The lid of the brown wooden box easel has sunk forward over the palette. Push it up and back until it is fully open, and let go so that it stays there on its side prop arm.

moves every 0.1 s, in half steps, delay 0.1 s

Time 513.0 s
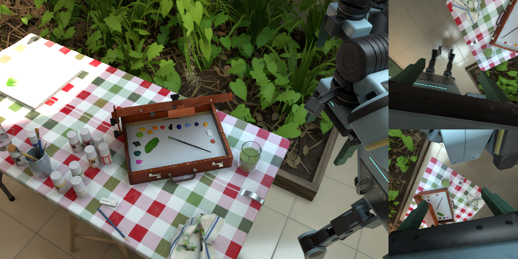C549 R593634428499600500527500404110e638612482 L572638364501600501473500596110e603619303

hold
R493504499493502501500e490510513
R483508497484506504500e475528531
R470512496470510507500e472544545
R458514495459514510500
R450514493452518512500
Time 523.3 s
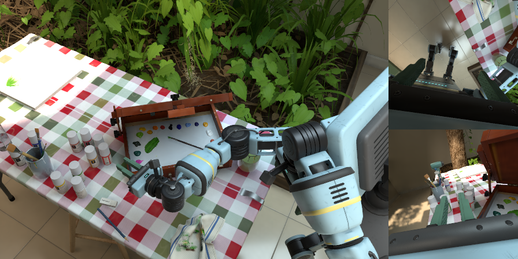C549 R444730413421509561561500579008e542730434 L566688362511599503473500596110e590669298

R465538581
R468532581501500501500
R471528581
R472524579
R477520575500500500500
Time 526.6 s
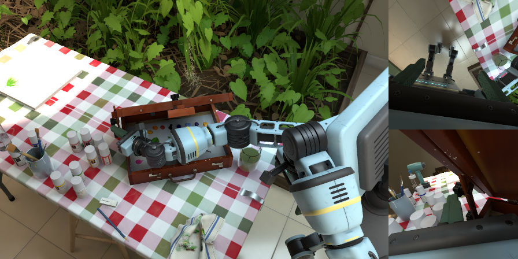C549 R429742460421506561562500579000e546733448 L566688362511599503473500596110e590669298

R499492504
R500488506
R499484507
R499482507
R497478509
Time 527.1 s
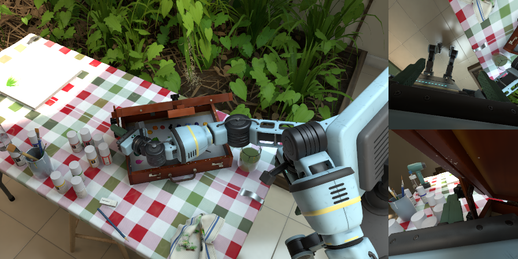C549 R429740460421507561561500579000e546732449 L565688362511599503473500596110e590669298

R499480510
R499484510
R499492507
R500496506
hold
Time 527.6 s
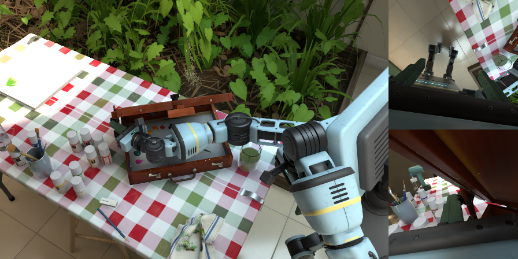C549 R429737461421507561561500579000e546731450 L566688362511599503473500596110e590669298

hold
hold
hold
hold
hold
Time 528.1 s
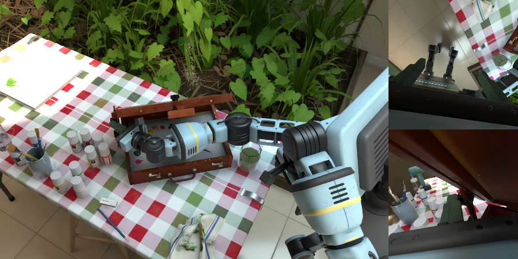C549 R429736461421507561561500579000e546731450 L565688362511599503473500596110e590669298

hold
hold
hold
hold
hold
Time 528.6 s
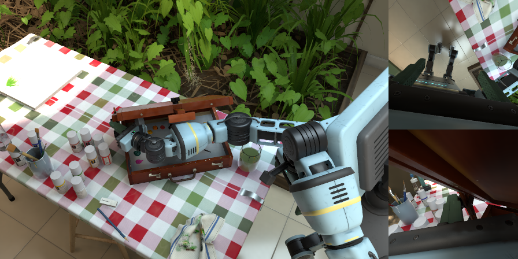C549 R429736461421506561561500579000e546731450 L565688362511599503473500596110e590669298

hold
R499496510503502500500
R497488514507502501500
R496478521511500503500
R495468528516500501500
